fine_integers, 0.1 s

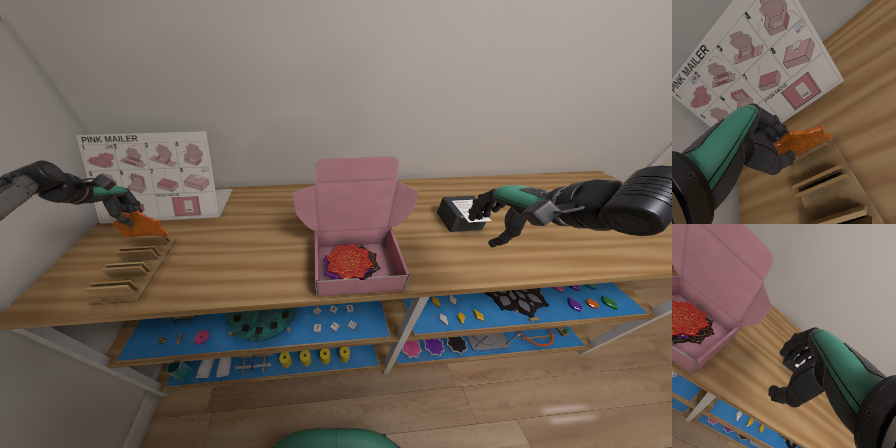R 468 -312 225, 20 4 -98, 96 18 20, 52, tips 15 13 124, 21 80 125, 4 81 125, -13 81 122, -27 83 109. L 619 593 121, 0 0 -100, -99 -11 0, 15, tips 15 -31 124, 21 -62 125, 4 -59 126, -12 -62 122, -28 -64 109. Base. Head 0 37. Camera 124 0 545, 74 0 -67, 0 -100 0
46788,-31190,22458,19194,23081,2376,5222,1484,1316,12411,2141,8002,12508,389,8073,12513,-1279,8135,12196,-2703,8283,10937,61897,59333,12056,-23333,20994,0,1481,1487,-3057,12431,2081,-6161,12538,417,-5914,12576,-1216,-6187,12178,-2793,-6354,10937,0,0,0,8,6486

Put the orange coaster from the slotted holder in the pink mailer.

46775,-31211,22464,19192,23080,2379,5225,1470,1318,12407,2143,8003,12506,348,8010,12582,-1277,8136,12196,-2705,8192,10933,61948,59370,11934,-23318,20980,-3,661,1487,-3457,12431,2081,-5661,12538,417,-5314,12476,-1216,-5687,12178,-2793,-5754,10937,-2,-10,-1,18,6486
